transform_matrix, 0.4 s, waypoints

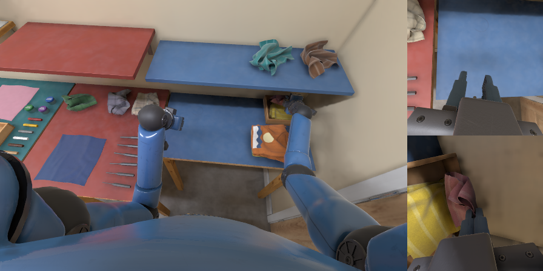R 790 -373 897, 87 -7 -49, 49 -4 87, 5. L 492 160 1010, 53 -9 -84, -17 -99 0, 30. Base. Camera 98 7 1584, 51 6 -86, 11 -99 0
right matrix: 0.081 0.486 0.870 0.790 0.997 -0.039 -0.071 -0.373 -0.001 0.873 -0.488 0.897; gripper: 0.005
left matrix: 0.828 -0.170 0.535 0.492 -0.142 -0.986 -0.093 0.160 0.543 0.001 -0.840 1.010; gripper: 0.030
base: 0.000 0.000 0.000

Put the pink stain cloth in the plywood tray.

right matrix: 0.081 0.642 0.762 0.760 0.997 -0.055 -0.059 -0.374 0.004 0.765 -0.644 0.882; gripper: 0.006
